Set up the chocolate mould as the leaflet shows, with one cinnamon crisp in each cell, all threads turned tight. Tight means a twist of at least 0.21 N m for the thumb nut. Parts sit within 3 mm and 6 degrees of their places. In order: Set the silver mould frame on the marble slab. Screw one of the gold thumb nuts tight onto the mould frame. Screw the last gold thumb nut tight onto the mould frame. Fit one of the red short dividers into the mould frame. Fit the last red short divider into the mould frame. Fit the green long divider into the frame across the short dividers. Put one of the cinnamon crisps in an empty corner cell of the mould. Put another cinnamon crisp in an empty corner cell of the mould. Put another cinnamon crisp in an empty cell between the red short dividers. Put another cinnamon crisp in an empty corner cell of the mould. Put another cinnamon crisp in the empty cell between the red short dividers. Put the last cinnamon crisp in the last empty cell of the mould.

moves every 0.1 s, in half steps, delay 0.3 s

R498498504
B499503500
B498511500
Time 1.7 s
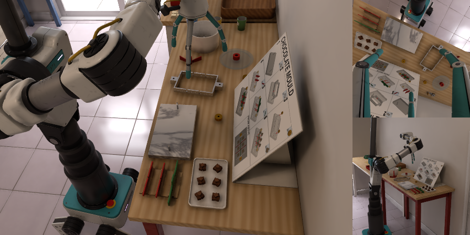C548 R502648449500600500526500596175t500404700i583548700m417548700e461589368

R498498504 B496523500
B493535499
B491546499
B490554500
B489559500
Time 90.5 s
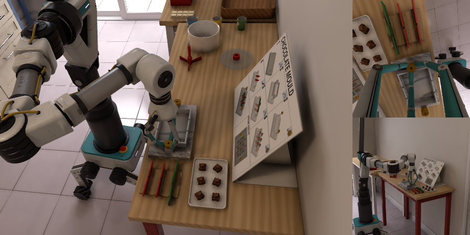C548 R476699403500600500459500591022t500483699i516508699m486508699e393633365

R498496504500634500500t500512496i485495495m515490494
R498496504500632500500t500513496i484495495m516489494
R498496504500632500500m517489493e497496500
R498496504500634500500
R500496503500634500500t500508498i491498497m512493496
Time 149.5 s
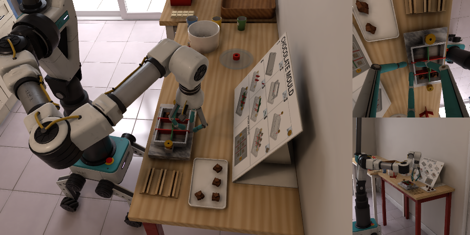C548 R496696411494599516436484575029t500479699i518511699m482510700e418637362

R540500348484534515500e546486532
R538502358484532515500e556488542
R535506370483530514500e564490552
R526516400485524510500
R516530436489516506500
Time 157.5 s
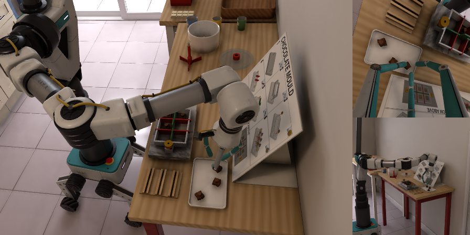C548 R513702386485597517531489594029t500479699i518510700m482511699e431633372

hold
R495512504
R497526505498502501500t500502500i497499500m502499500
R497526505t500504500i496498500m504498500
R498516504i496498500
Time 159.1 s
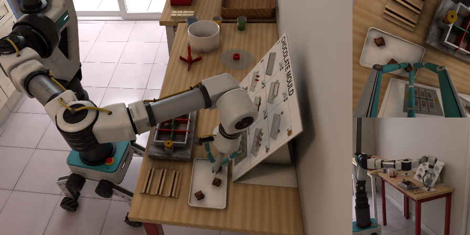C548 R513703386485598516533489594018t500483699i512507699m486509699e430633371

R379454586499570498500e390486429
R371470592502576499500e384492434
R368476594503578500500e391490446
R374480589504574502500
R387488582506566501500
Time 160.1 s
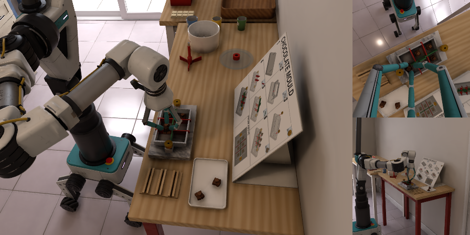C548 R473690416504598520592489537018t500483699i512507699m486509699e394628351

R497514505
hold
hold
hold
R500512500
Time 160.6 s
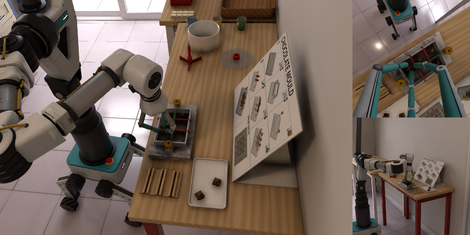C548 R471696417504598522593489534018t500483699i512507699m486509699e392630351

R501526502500502500500
R501534502
R500530503
R498518501
Rm501499500
hold
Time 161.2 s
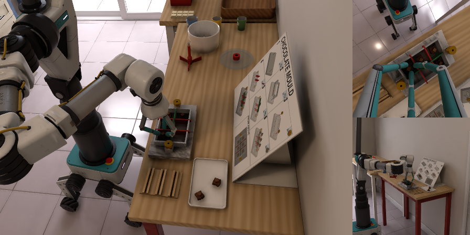C548 R471701417504598522594489533018t500483699i512507699m486509699e392633351

Rt500499500m499500500
R498498504t500498500i502501500m499501499
R498496504i503502500
R498494504m499501500
Rt500497501
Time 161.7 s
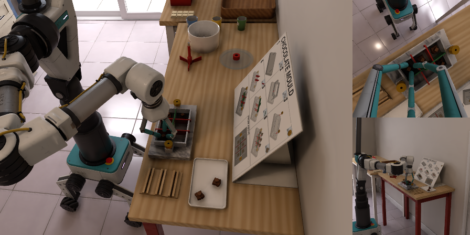C548 R471702417504598522594489533018t500483699i511506698m485509699e392633350

Ri502501502
R500496503i502501501
Rt500498500i502501501
Rt500498500
Rt500498500
Ri502501501
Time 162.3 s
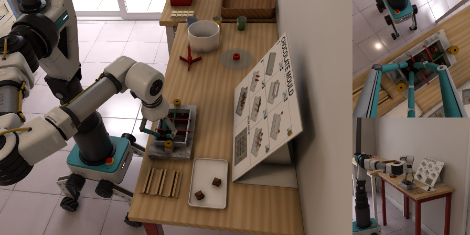C548 R471701417504598522594489533022t500481699i513507698m485510699e392633350

R500484500
R502458499
R518440481495498497500t500499500i504502500m498501500e504474502
R545438454488496494500e517472505
R573452427483492491500e523478507
R589472409479490489500e536486513
R597486400476490489500
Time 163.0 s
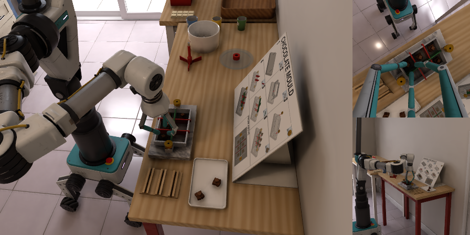C548 R474694414505598519593488534027t500479699i517509699m483511699e393629351

R597494397474490487500
R599498396474490487500
R599498396473488488500
R594502403474490490500
R584510413477490490500e543504519
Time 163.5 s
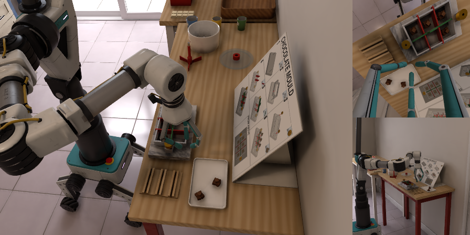C548 R495691392512599504589487543028t500479699i517510699m482511699e402628354

R566526432481494492500e532508515
R544538455487496493500
R521548475
R508550491
R502542499
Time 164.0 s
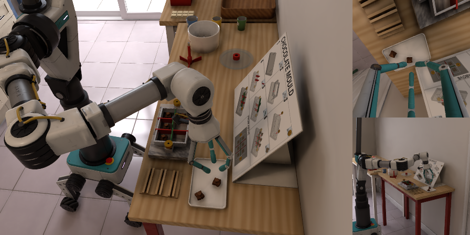C548 R512695373517598491586489550028t500479699i517510699m482511699e410629358

hold
hold
hold
hold
R500514503499502498500
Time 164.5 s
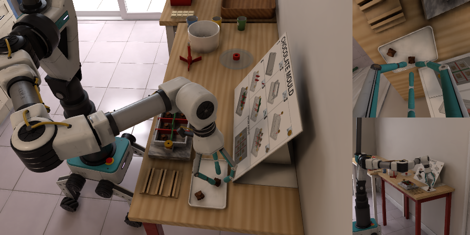C548 R514702371519598489586489550028t500479699i517510699m482511699e410632358

R501528504t500502500i499499500m501499500
R499528506t500504500i497498500m503498500
R501516504t500504500
R498504504500502500500t500504500i497499500m503498500
Rt500499500i501501500m503498500
Rt500499500i501500500m499500500
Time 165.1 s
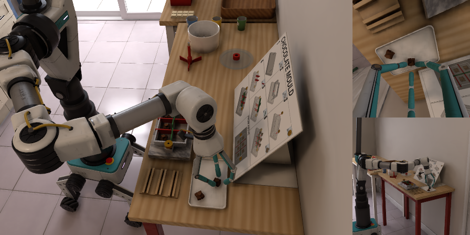C548 R514706372519598489586489550024t500482699i516509699m484510699e410634358

Rt500501500i499498500m500499500
Ri498498500
hold
hold
hold
R495474509500498500500
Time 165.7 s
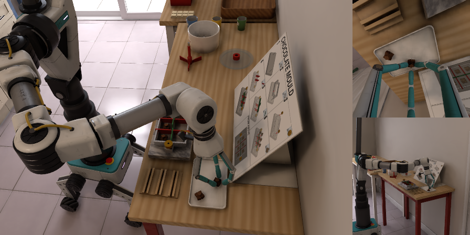C548 R514707372519598489587489549021t500483700i515509699m486507699e411634358

R489452521500496500500
R472442558500486500500t500502499i498498499m501500500e491476495
R454452593500478500500e487478493
R441464618498472501500
R434470629500468503500
R432472633501468502500
R433474635501466502500
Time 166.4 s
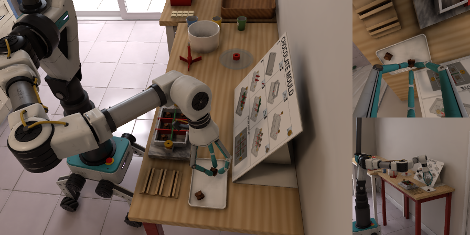C548 R509699382520598490582489556020t500483699i514509699m487507699e408630356

R432474633500466500500
R435476631500468500500e513486507
R443484614501472502500
R454496593501478502500
R469514560501484502500
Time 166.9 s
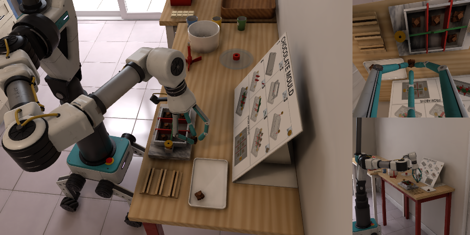C548 R495694410522598495566489574020t500483699i514509699m487507699e409629357

R482526535
R491524515
hold
hold
hold
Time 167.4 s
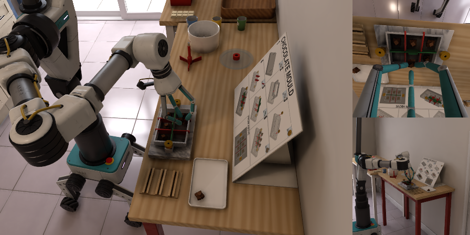C548 R487695425522598498556490582020t500483699i514509699m487507699e412629358

hold
R498512501
R498524504
R497532502
R497528502499502498500
R498518501
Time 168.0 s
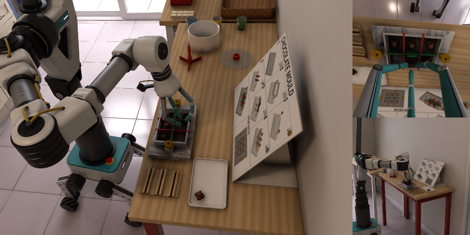C548 R487697426521598498556489582020t500483699i514509699m487507699e412631358

Rt500501500
Ri500499500
Rt500499500i501501500m499500500
R500500503t500498500i502501500m498501500
Rt500497500
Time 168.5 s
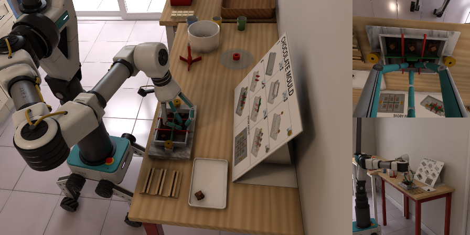C548 R487702426522597498556489582018t500484699i514509699m488507699e412633358

R500498503
R500496503t500497501
Ri503502501m498502501
Rt500497501m497502501
Rt500497501i503503501
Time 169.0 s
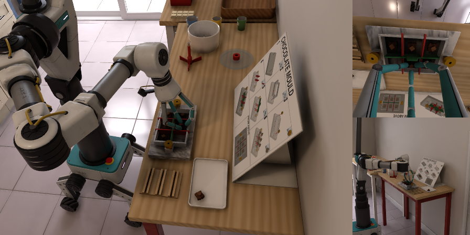C548 R487702426522598497556489582019t500484698i514509698m487507698e412633358

Rt500497501
Ri503504501
Rt500496501i504504501
Rm497501501
Ri504505502
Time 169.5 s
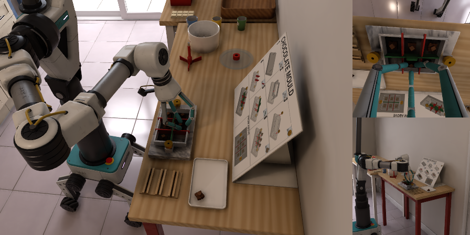C548 R487702426522598497556489582021t500483699i515508699m486508699e412632358

R499490498m497502501
R500468490501500502500i505506502
R505454468504500505500t500494501i506507501m496502501
R514462425509500511500i501501500m499500500e459478481
R522478386511498517500t500500499i499497499m499500500
R528492361513498520500t500502500i498496499
R529498352515498522500
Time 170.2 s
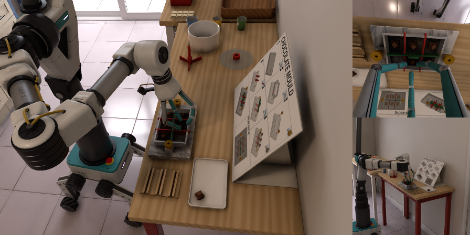C548 R488697423520598499556489582032t500478700i520515700m483510700e409630357

R527500351515498522500m499501500
R527500351515498522500
R527502351513496520500e519498508
R525504358513496520500e532498515
R523508372511498517500e545500521
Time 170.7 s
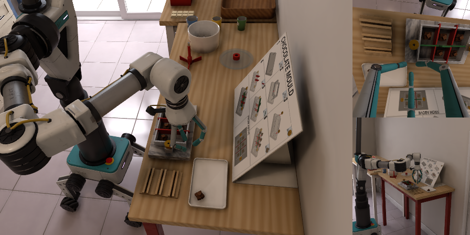C548 R493696393505599509557489581029t500479700i518511699m482510700e403630354

R519516398508498514500e547506524
R512528434505500509500
R504532466
hold
R499508498
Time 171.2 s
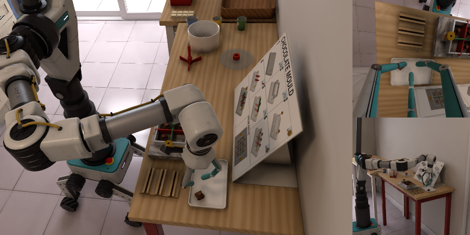C548 R497698366492598519557489582029t500479700i518511699m482511700e411630358

hold
hold
R500514503
R501528502500502500500t500503500i498499500m503498500
R500528503t500506500i496497500m504497500
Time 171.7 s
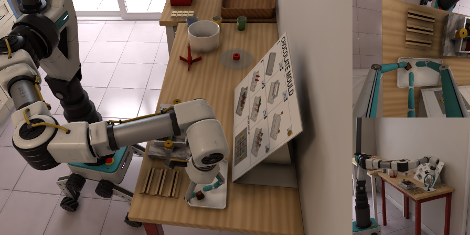C548 R498702363490598520557489581029t500479700i518511699m482511700e412631358

R500516503m504497500
Rt500504500i496498500m504498500
Rt500502499i499500499m502499499
Rt500502499i499500500m502498499
hold
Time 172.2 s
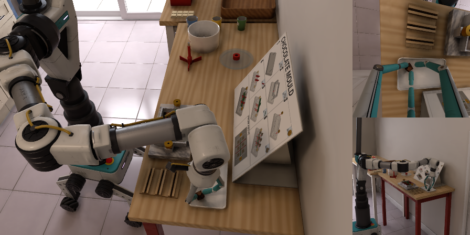C548 R498707363491598520558489581021t500484700i515508699m485509700e412633359

hold
R496476508500502500500
R495456519500506500500
R485444552499516498500
R474450587499528498500
R464462615497536500500e455486479
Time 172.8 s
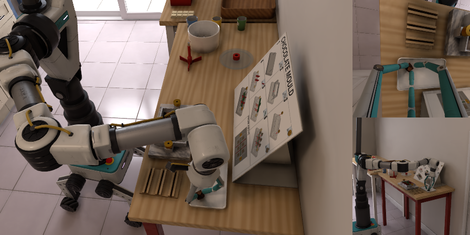C548 R498705364491598520558489581019t500484699i513508699m486509699e412632358

R461468628500542500500e464486483
R460472633500544500500e469486486
R459474635503544500500
R459474632503544500500
R461476628503542500500
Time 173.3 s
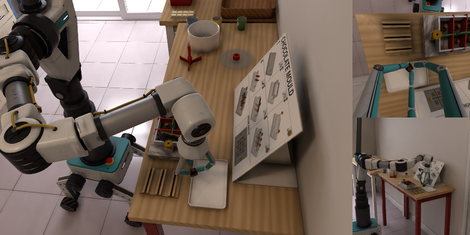C548 R493697384496598520575490566019t500484699i513508699m486509699e404629355

R467484610503536500500
R473498588503528500500
R483514556503518500500
R491526530
R496522514501504502500
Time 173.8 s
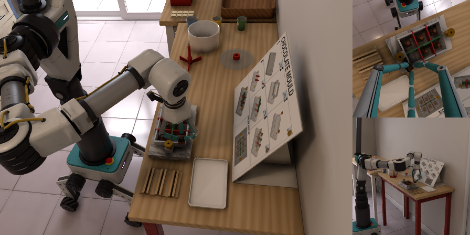C548 R486692409503598521591489541019t500484699i513508699m486509699e402628354

R497512505
hold
hold
hold
R498510501e496500498
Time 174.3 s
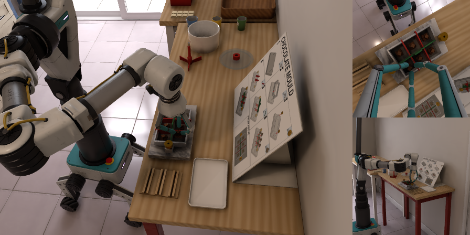C548 R484696415503598521593489535019t500484699i513508699m486509699e402629354

R498524501e492504496
R498530501
R498528501
hold
R498508504500502500500
Rt500501500m500499500
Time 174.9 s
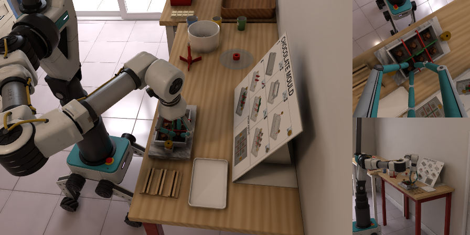C548 R484700415503598522593489535019t500484699i513508699m486509699e402630354

R500500503500500500500t500499500i501500500m499500500
Ri502501500m498501500
R500498503t500498500i503502500m497502500
R500496503t500498500
R500494503i503502501
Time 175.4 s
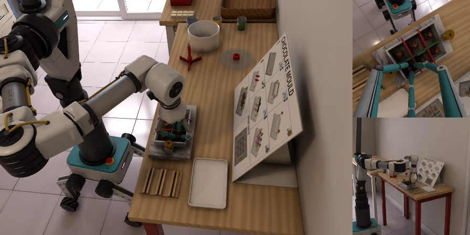C548 R484702415503598521593489535019t500484700i513507699m486509699e402630354

Ri503502501m496502501
Rm496502501
hold
Ri502502501m497502501
Ri503502501
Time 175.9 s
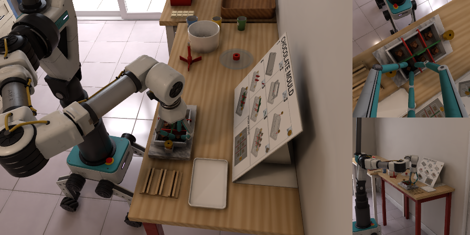C548 R484701414503598522593489535024t500481699i515509699m484510699e402630354

Rm497502502
R498486504m497503502
R498462504
R498434507490500500500t500494500i505503500m492505501
R497412512477498503500t500488500i508505500m491504499
R495410519468498505500t500484500i512507500m488506499
R496426521467498506500t500483500i514508500m487506499
